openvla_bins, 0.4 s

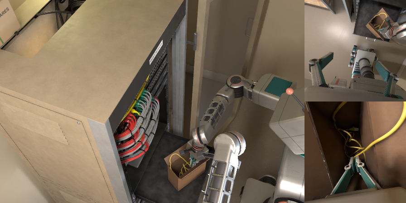R 216 337 1716, -5 68 74, -58 -62 53, 3. L 262 300 1244, 6 61 79, 41 -73 54, 144. Camera 1645, -6 -62 -79

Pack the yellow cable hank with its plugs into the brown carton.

128 128 128 128 128 128 27 128 128 128 128 128 128 255
